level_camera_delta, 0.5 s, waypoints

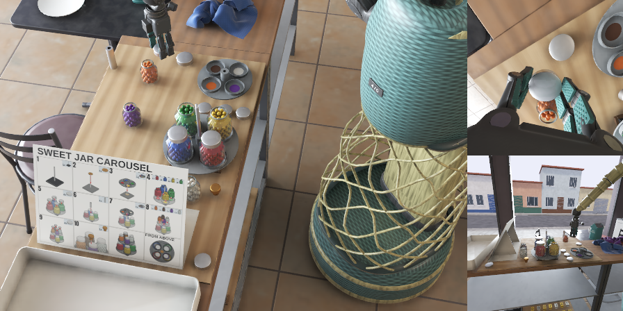R -278 1490 1569, -1 100 -1, 54 0 -84, 54. Base. Camera 2388, -2 80 60, 100 3 0

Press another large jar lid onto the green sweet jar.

R519452402500500499485 B500500500
